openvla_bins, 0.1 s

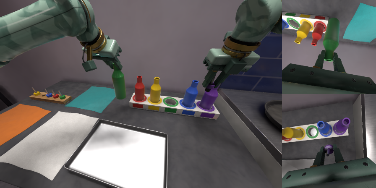R 261 -38 352, 2 65 76, 100 5 -8, 27. L -107 -118 401, 22 28 93, -94 -20 28, 27. Base. Camera 1234, 0 -82 -57

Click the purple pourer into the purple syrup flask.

136 124 131 129 131 131 0 143 134 123 129 130 130 2 128 128 128
